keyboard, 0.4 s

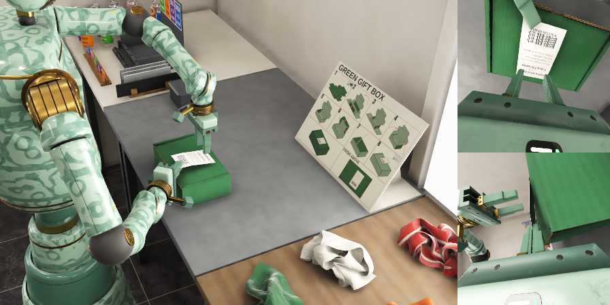R -154 989 1299, 31 7 95, -2 100 -6, 0. L -83 960 1363, 0 100 -1, -45 1 89, 40. Base. Camera 1903, 0 59 81, 100 1 0

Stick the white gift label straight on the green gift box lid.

R> f1 s1 L> d2 f33 s1
